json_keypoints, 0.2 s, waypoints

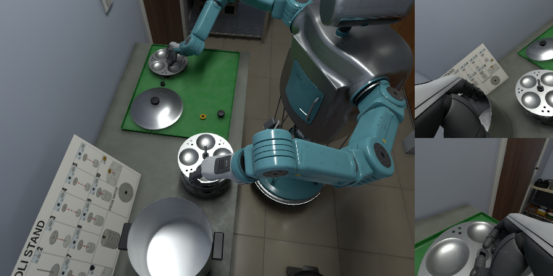R 553 -480 31, 54 -7 -84, -13 -99 0, 7, tips 18 30 106, 18 62 108, 6 43 74. L 604 301 368, -14 -3 -99, -88 45 11, 96, tips 15 12 123, 21 -106 124, 4 -106 125. Base. Camera 717 536 989, -17 -49 -86, -93 36 -2
{"right": {"points": [488.1, -471.5, 131.8, 554.6, -466.0, 31.1, 551.0, -493.1, 31.0], "thumb": [17.7, 30.4, 106.2], "index": [17.8, 62.0, 107.7], "middle": [6.2, 43.3, 73.7]}, "left": {"points": [620.1, 304.6, 487.0, 552.3, 327.3, 374.5, 654.9, 274.6, 361.9], "thumb": [15.2, 12.0, 123.1], "index": [21.2, -105.6, 124.2], "middle": [4.1, -106.2, 125.3]}, "base": [0.0, 0.0, 0.000]}

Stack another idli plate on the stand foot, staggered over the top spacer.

{"right": {"points": [488.1, -471.5, 131.6, 554.1, -469.7, 30.9, 551.5, -489.5, 30.8], "thumb": [17.7, 35.4, 104.2], "index": [18.8, 56.0, 104.7], "middle": [6.2, 43.3, 70.7]}, "left": {"points": [620.2, 304.5, 486.8, 552.4, 327.1, 374.3, 654.9, 274.5, 361.7]}, "base": [0.0, -0.1, 0.000]}
